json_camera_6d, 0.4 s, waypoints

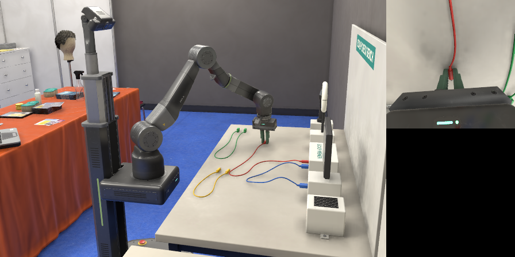R 361 62 2062, 11 89 44, -90 -10 42, 11. Base. Camera 1472, -3 -96 -28
{"arm": {"position": [0.361, 0.062, 2.062], "rotation": [-0.418, 0.446, -0.791, -0.902, -0.098, 0.421], "gripper": 0.011}, "base": [0.000, 0.000, 0.000]}

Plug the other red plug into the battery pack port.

{"arm": {"position": [0.360, 0.026, 2.045], "rotation": [-0.424, 0.453, -0.784, -0.898, -0.096, 0.430], "gripper": 0.000}, "base": [0.000, 0.000, 0.000]}
